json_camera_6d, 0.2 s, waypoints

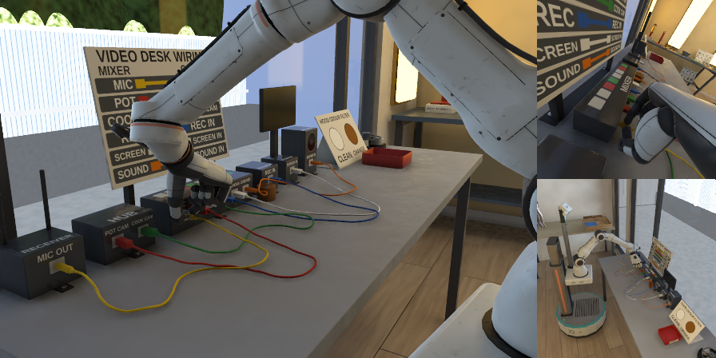R -172 86 1022, -16 88 44, 55 -29 78, 0, tips 22 53 155, 26 79 158, 9 65 89, -15 62 79, -32 59 72. Base. Camera 372, 0 -97 -25
{"arm": {"position": [-0.172, 0.086, 1.022], "rotation": [-0.819, -0.369, 0.440, 0.552, -0.294, 0.780], "gripper": 0.000, "thumb": [0.022, 0.053, 0.155], "index": [0.026, 0.079, 0.158], "middle": [0.009, 0.065, 0.089], "ring": [-0.015, 0.062, 0.079], "little": [-0.032, 0.059, 0.072]}, "base": [0.000, 0.000, 0.000]}

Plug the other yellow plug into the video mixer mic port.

{"arm": {"position": [-0.172, 0.087, 1.020], "rotation": [-0.820, -0.368, 0.439, 0.550, -0.295, 0.781], "gripper": 0.001, "thumb": [0.022, 0.051, 0.155], "index": [0.026, 0.081, 0.158], "middle": [0.009, 0.064, 0.089], "ring": [-0.014, 0.061, 0.079], "little": [-0.031, 0.060, 0.072]}, "base": [0.000, 0.000, 0.000]}
